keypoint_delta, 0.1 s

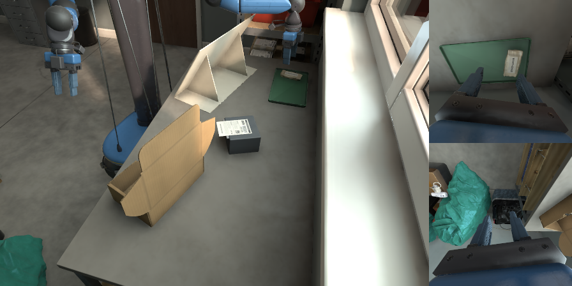R -494 544 788, -8 90 -42, 100 7 -6, 40. L 338 617 1159, 9 99 -6, 52 1 86, 72. Base. Camera 738, 0 71 71, 100 0 0

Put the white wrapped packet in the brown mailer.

R500500500 L514537524499498504511499498 B500500500
